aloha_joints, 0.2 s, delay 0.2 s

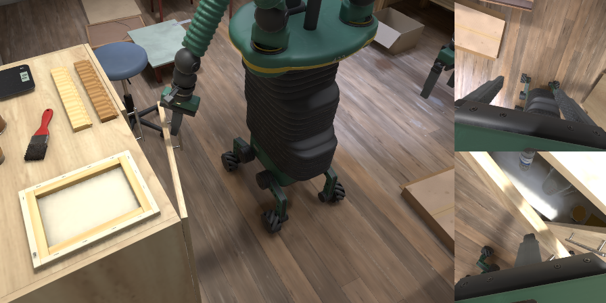R joints 54 31 -19 119 4 20 -34, 174 -615 847, -6 -24 -97, -63 -75 22, 0. L joints 1 23 3 104 -2 53 3, 485 180 944, 0 0 -100, 0 -100 0, 110. Torso joints 591. Base. Camera 992 -840 1653, -60 31 -74, 46 89 -1
[0.009, 0.404, 0.058, 1.808, -0.027, 0.931, 0.060, 1.00, 0.939, 0.533, -0.333, 2.076, 0.077, 0.349, -0.594, 0.00, 0.591, 0.000, 0.000, 0.000]

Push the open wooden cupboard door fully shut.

[0.010, 0.404, 0.057, 1.808, -0.028, 0.931, 0.059, 1.00, 1.125, 0.611, -0.238, 1.910, 0.140, 0.375, -0.689, 0.00, 0.591, 0.000, 0.000, 0.000]
